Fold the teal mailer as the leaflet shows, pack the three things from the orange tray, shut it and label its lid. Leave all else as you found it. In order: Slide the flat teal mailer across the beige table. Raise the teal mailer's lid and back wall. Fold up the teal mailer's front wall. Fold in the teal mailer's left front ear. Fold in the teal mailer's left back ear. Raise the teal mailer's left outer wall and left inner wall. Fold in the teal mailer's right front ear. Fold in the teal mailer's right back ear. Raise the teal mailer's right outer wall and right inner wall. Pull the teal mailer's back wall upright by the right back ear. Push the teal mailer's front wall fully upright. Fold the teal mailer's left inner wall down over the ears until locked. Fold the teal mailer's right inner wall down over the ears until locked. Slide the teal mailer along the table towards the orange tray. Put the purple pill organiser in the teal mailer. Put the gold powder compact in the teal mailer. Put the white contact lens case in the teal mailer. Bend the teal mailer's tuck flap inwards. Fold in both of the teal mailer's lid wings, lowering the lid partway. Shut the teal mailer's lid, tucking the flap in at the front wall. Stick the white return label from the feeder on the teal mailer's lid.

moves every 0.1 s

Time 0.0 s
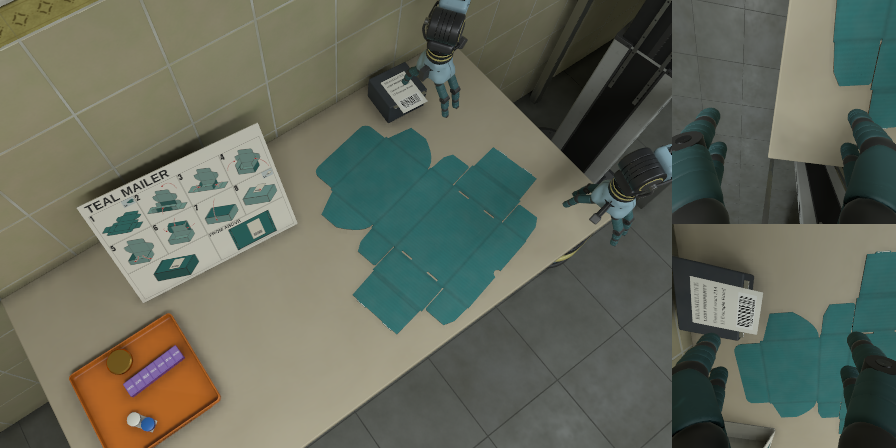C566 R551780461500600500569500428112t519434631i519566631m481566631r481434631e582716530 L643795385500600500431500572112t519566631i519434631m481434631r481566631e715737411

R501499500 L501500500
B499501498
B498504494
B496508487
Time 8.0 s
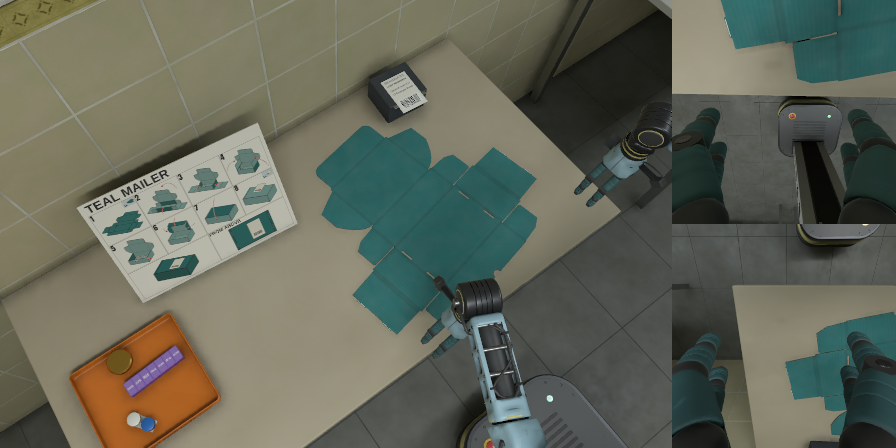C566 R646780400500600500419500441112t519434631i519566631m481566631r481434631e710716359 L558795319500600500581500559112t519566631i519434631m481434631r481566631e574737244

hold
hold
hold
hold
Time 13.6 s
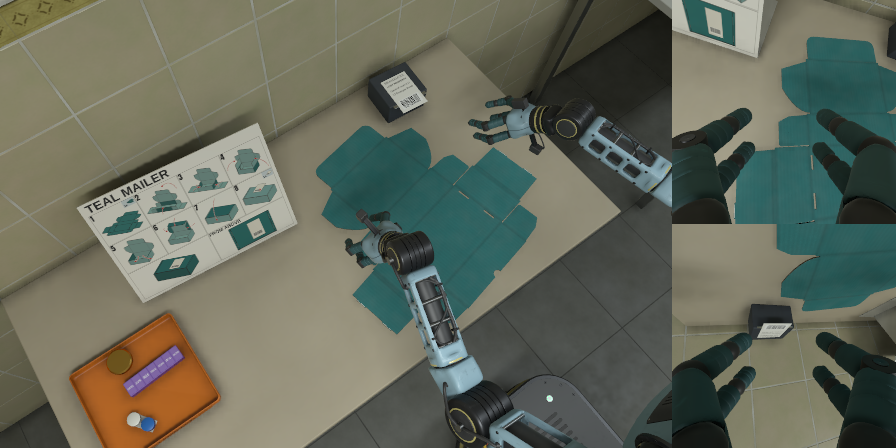C566 R582782442435563542438486423057t519463631i519537631m481537631r481463631e673746365 L511782367469582548570486570058t519537631i519463631m481463631r481537631e559758272

R501522499e496522500 L500523499e500523501
R501523499e496523500 L501523499e500523501
R501523498e497523500 L501523499e500524501
R501525498e497523500 L501524499e500524501
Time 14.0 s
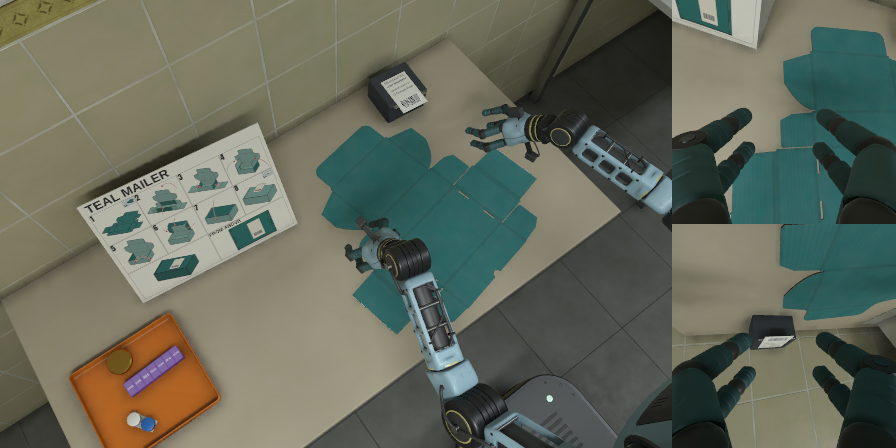C566 R582792442435563542438486423057t519463631i519537631m481537631r481463631e673755365 L511792367469582548570486570058t519537631i519463631m481463631r481537631e558767272

R501523498e497523500 L501524499e500524501
R501524499e496523500 L501525499e500524501
R501524498e496523500 L500525499e500524501
R501524498e497523500 L500524499e500524502
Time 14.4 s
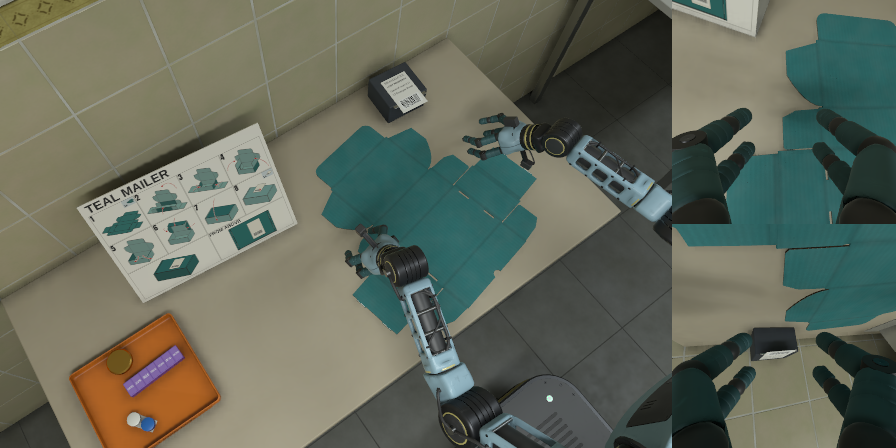C566 R582801442435563542438487423057t519463631i519537631m481537631r481463631e673764365 L511801367469582548570486570058t519537631i519463631m481463631r481537631e558776272

R501523498e497523500 L500523499e500524502
R501521499e497523500 L501521499e500524502
R501517499e498522501 L501517499e499522502
R501513499e498516501 L501513499e499517502
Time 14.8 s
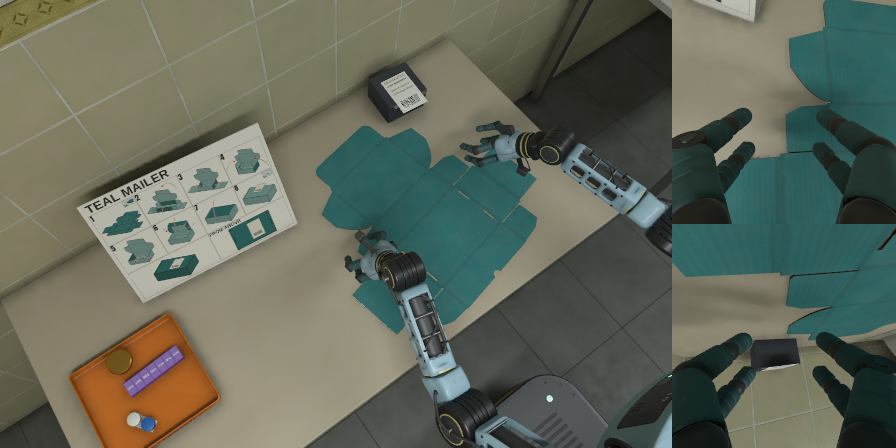C566 R582809442435563542438486423057t519463631i519537631m481537631r481463631e673773365 L511809367469582548570486570058t519537631i519463631m481463631r481537631e558785272

R501508499e498509500 L500508499e499510502
R501503498e497503500
hold
hold
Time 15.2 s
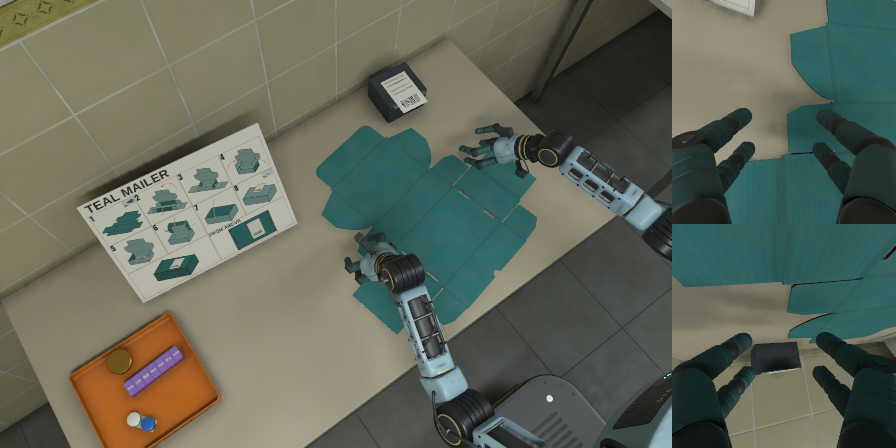C566 R582811442435563542438486423057t519463631i519537631m481537631r481463631e674776365 L511811367469582548570486570058t519537631i519463631m481463631r481537631e558787273

hold
R500510499 L501511499
R500520500 L501521499501500500500
R500525500 L500525499
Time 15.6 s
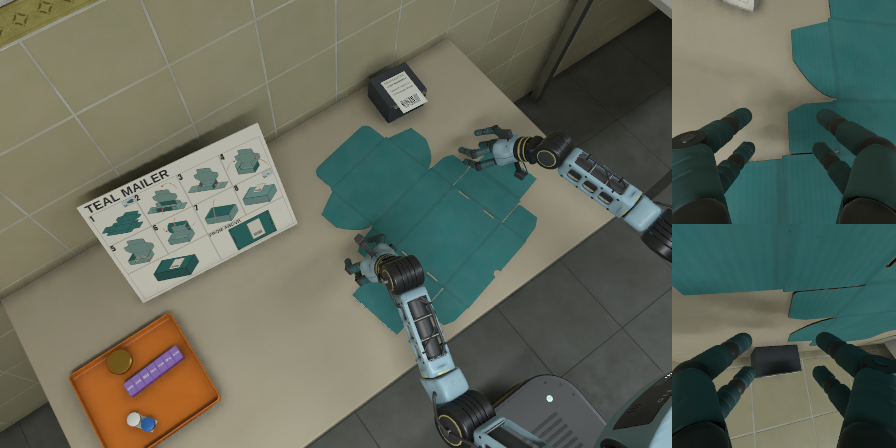C566 R582814442435563542438486423057t519463631i519537631m481537631r481463631e672776364 L511815367469582548570486570058t519537631i519463631m481463631r481537631e559788272

R500522500 L500521499
R501516499 L500516499
R501511498 L501512499
R501506498
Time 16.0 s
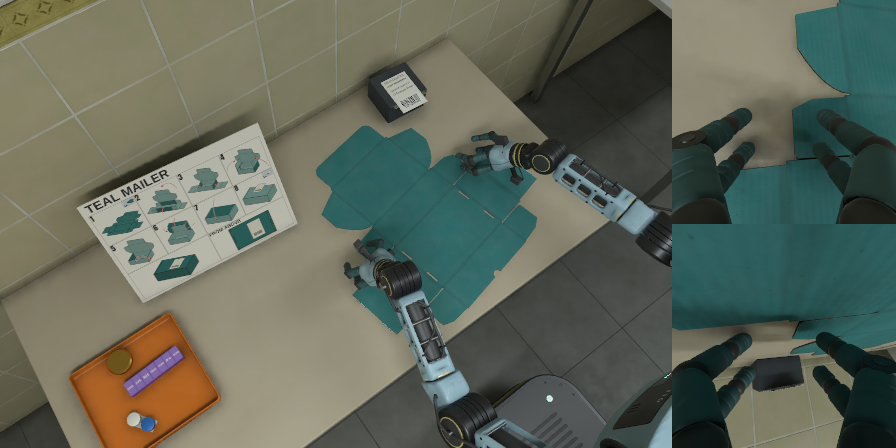C566 R582821442435563542438487423057t518463631i519537631m481537631r481463631e670776363 L511821367469581549570485570058t519537631i519463631m481463631r481537631e560790271

L501505498
R501503499499500500500 L501505499500500499500
Rt501499500
hold
